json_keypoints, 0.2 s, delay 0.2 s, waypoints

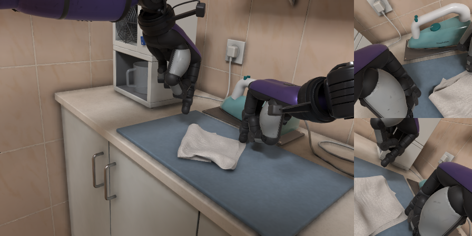R 913 -408 874, 36 21 -91, 88 25 41, 0, tips 37 77 141, 30 83 218, 11 76 130, -17 70 116, -39 68 105. L 973 -231 923, -14 -9 -99, -93 36 10, 0, tips 36 -77 140, 30 -84 218, 11 -76 130, -18 -70 116, -39 -68 105. Camera 169 -255 1204, 93 5 -37, 8 -99 7
{"right": {"points": [869.0, -432.9, 982.9, 903.8, -410.2, 869.9, 921.3, -405.2, 878.1], "thumb": [36.6, 77.0, 140.5], "index": [30.1, 83.3, 217.8], "middle": [11.2, 76.3, 129.7], "ring": [-17.5, 70.2, 115.9], "little": [-39.0, 67.6, 104.6]}, "left": {"points": [989.1, -220.1, 1041.6, 963.3, -227.3, 924.1, 981.9, -234.5, 922.2], "thumb": [36.4, -77.1, 140.4], "index": [30.0, -84.2, 218.1], "middle": [11.0, -75.8, 130.0], "ring": [-17.8, -69.9, 115.7], "little": [-38.6, -68.2, 104.7]}}

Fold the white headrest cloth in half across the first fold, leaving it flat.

{"right": {"points": [869.2, -433.3, 981.4, 903.9, -409.8, 868.5, 921.4, -404.7, 876.7], "thumb": [37.2, 77.0, 140.3], "index": [30.3, 83.8, 218.3], "middle": [10.9, 76.4, 129.8], "ring": [-17.4, 70.2, 116.4], "little": [-39.3, 67.5, 104.4]}, "left": {"points": [987.8, -220.0, 1041.6, 962.8, -227.2, 924.0, 981.7, -234.5, 922.2], "thumb": [36.4, -77.2, 140.3], "index": [29.9, -84.1, 218.4], "middle": [11.0, -75.8, 129.9], "ring": [-17.7, -69.9, 116.1], "little": [-38.6, -67.9, 105.6]}}
